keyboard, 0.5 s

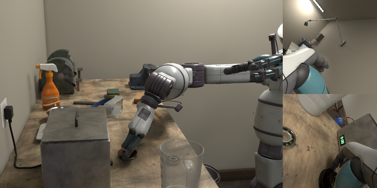R -33 529 1103, -38 92 12, -30 0 -95, 39, tips 21 18 153, 22 99 154, 9 54 88. L 275 200 926, -96 13 -26, -22 23 95, 119, tips 21 14 152, 30 -130 154, 6 -130 154. Camera 549, 0 28 96, 100 -1 0

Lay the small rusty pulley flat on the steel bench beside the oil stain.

R> d22 r29 w18 x15 thumb 0 1 0 index 0 -1 0 middle 0 0 -6
